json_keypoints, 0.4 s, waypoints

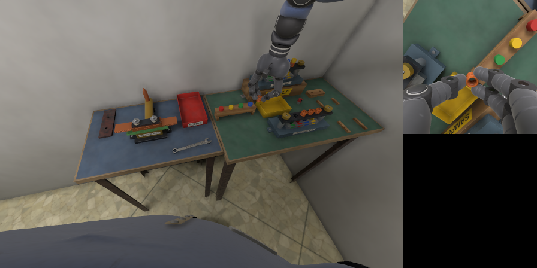R 690 -90 132, 0 1 -100, 40 92 0, 8, tips 0 -16 176, 15 15 178, -15 13 178. Base. Camera 128 16 555, 57 16 -80, 27 -96 0
{"arm": {"points": [690.8, -90.7, 252.2, 684.8, -102.6, 132.2, 696.0, -77.2, 132.3], "thumb": [0.0, -15.9, 176.4], "index": [15.2, 15.4, 178.0], "middle": [-15.2, 13.5, 178.2]}, "base": [0.0, 0.0, 0.000]}

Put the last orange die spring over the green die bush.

{"arm": {"points": [668.7, -207.6, 256.8, 661.2, -215.1, 136.8, 674.5, -200.1, 136.7], "thumb": [0.0, -7.3, 173.2], "index": [15.2, 8.2, 175.7], "middle": [-15.2, 6.6, 175.8]}}
